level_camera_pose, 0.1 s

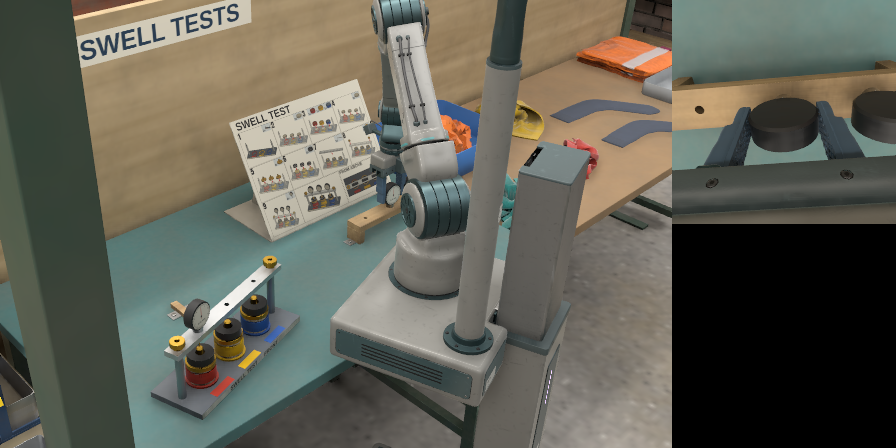R 156 1042 1833, 0 100 0, 72 0 69, 55. Base. Camera 1967, 1 53 85, 100 -2 0
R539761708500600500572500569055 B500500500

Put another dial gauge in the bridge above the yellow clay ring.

R539757708500600500572500569045
